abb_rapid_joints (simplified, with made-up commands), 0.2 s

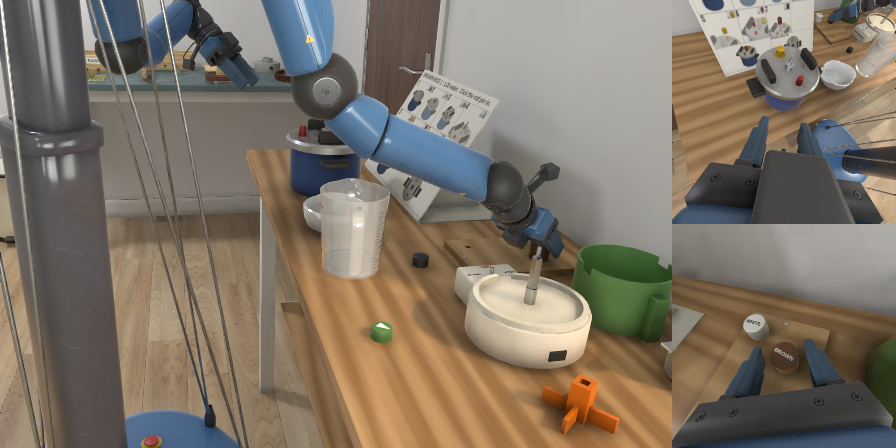R joints 41 12 57 51 -38 109, 551 -487 47, 77 -4 -64, -5 -100 0, 56. L joints 33 6 102 51 -109 -84, 469 272 237, 28 -69 -67, -93 -37 -1, 42. Torso joints 839. Base. Camera -483 -931 488, 68 63 -37, 69 -72 5
T_ROB_R: MoveAbsJ [41.2,12.3,57.1,51.3,-37.5,108.7], v10, fine, tool0;
T_ROB_R: g_MoveTo 56.3;
T_ROB_L: MoveAbsJ [32.7,5.9,101.8,50.8,-109.5,-83.9], v10, fine, tool0;
T_ROB_L: g_MoveTo 42.1;
Set_torso [838.6];
Set_base [0.0,0.0,0.0];

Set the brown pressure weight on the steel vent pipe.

T_ROB_R: MoveAbsJ [41.1,12.3,57.2,50.2,-37.6,109.7], v30, fine, tool0;
T_ROB_R: g_MoveTo 16.3;
T_ROB_L: MoveAbsJ [32.7,5.9,101.7,50.8,-109.5,-83.9], v10, fine, tool0;
Set_base [0.0,0.2,0.0];
